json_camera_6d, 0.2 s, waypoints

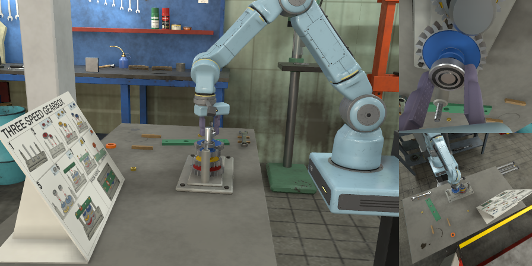R 14 -4 1226, -2 96 27, -91 9 -40, 38. Base. Camera 448, 2 -96 -26
{"arm": {"position": [0.014, -0.004, 1.226], "rotation": [0.411, 0.252, -0.876, -0.911, 0.088, -0.402], "gripper": 0.038}, "base": [0.000, 0.000, 0.000]}

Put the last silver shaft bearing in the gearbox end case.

{"arm": {"position": [0.014, 0.006, 1.229], "rotation": [0.411, 0.250, -0.877, -0.911, 0.085, -0.403], "gripper": 0.028}, "base": [0.000, 0.000, 0.000]}
